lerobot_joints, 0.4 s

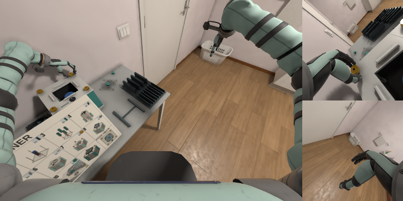R joints 79 59 -55 79 90 -108 99, 620 -321 325, -3 0 -100, 84 -54 -3, 69, tips 12 -2 104, 18 80 105, 3 80 105. L joints 60 59 -36 34 125 -83 -37, 596 490 191, 0 0 -100, -79 62 0, 34, tips 13 -16 105, 17 -63 106, 3 -63 105. Torso joints 307. Base. Head 0 52. Camera 102 1 621, 57 0 -82, 0 -100 0
{"right_j1.pos": 78.9, "right_j2.pos": 59.1, "right_j3.pos": -54.8, "right_j4.pos": 78.6, "right_j5.pos": 89.7, "right_j6.pos": -107.7, "right_j7.pos": 99.2, "right_grip.pos": 85, "right_thumb_x.pos": 12.1, "right_thumb_y.pos": -1.5, "right_thumb_z.pos": 104.0, "right_index_x.pos": 17.9, "right_index_y.pos": 79.7, "right_index_z.pos": 105.3, "right_middle_x.pos": 3.3, "right_middle_y.pos": 79.6, "right_middle_z.pos": 105.3, "left_j1.pos": 59.8, "left_j2.pos": 59.4, "left_j3.pos": -36.4, "left_j4.pos": 34.4, "left_j5.pos": 125.2, "left_j6.pos": -83.0, "left_j7.pos": -37.3, "left_grip.pos": 42, "left_thumb_x.pos": 12.5, "left_thumb_y.pos": -16.3, "left_thumb_z.pos": 104.5, "left_index_x.pos": 17.3, "left_index_y.pos": -62.6, "left_index_z.pos": 105.8, "left_middle_x.pos": 2.9, "left_middle_y.pos": -62.9, "left_middle_z.pos": 105.4, "t1.pos": 306.8, "forward.pos": 0.0, "left.pos": 0.0, "turn_left.pos": 0.0, "pan.pos": 0.0, "tilt.pos": 51.5}

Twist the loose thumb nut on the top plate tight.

{"right_j1.pos": 78.8, "right_j2.pos": 59.2, "right_j3.pos": -54.8, "right_j4.pos": 78.7, "right_j5.pos": 89.7, "right_j6.pos": -107.7, "right_j7.pos": 99.2, "right_grip.pos": 85, "right_thumb_x.pos": 12.2, "right_thumb_y.pos": -2.0, "right_thumb_z.pos": 104.2, "right_index_x.pos": 18.0, "right_index_y.pos": 80.4, "right_index_z.pos": 105.3, "right_middle_x.pos": 3.3, "right_middle_y.pos": 80.2, "right_middle_z.pos": 105.3, "left_j1.pos": 53.9, "left_j2.pos": 68.2, "left_j3.pos": -43.6, "left_j4.pos": 55.4, "left_j5.pos": 113.8, "left_j6.pos": -64.1, "left_j7.pos": -10.6, "left_grip.pos": 43, "left_thumb_x.pos": 12.6, "left_thumb_y.pos": -16.1, "left_thumb_z.pos": 104.6, "left_index_x.pos": 17.3, "left_index_y.pos": -62.2, "left_index_z.pos": 105.8, "left_middle_x.pos": 2.9, "left_middle_y.pos": -63.0, "left_middle_z.pos": 105.4, "t1.pos": 307.2, "forward.pos": 0.0, "left.pos": 0.0, "turn_left.pos": 0.0, "pan.pos": -0.1, "tilt.pos": 51.4}
